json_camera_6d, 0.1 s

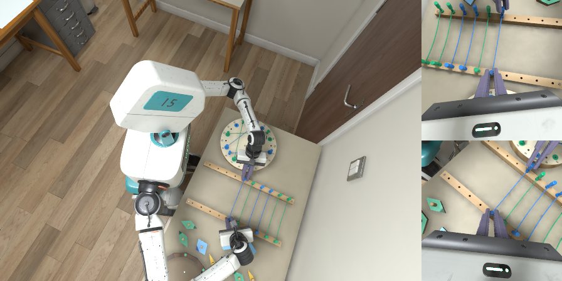R 85 368 1077, -11 -11 99, 99 -12 10, 13. L 170 184 1153, -9 75 66, -99 -13 0, 12. Base. Camera 1184, 5 -36 -93
{"right": {"position": [0.085, 0.368, 1.077], "rotation": [-0.107, -0.986, -0.126, 0.988, -0.120, 0.097], "gripper": 0.013}, "left": {"position": [0.170, 0.184, 1.153], "rotation": [-0.084, 0.651, -0.754, -0.992, -0.126, 0.002], "gripper": 0.012}, "base": [0.000, 0.000, 0.000]}

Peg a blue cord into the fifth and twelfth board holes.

{"right": {"position": [0.085, 0.366, 1.074], "rotation": [-0.107, -0.986, -0.125, 0.988, -0.120, 0.097], "gripper": 0.000}, "left": {"position": [0.170, 0.183, 1.150], "rotation": [-0.084, 0.651, -0.754, -0.992, -0.126, 0.001], "gripper": 0.000}, "base": [0.000, 0.000, 0.000]}
